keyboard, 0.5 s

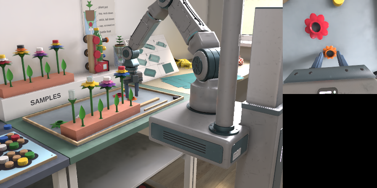R -56 458 1450, 0 100 -1, 86 0 51, 45. Base. Camera 1267, 0 30 95, 100 1 0

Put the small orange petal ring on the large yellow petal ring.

> f7 s1 e2
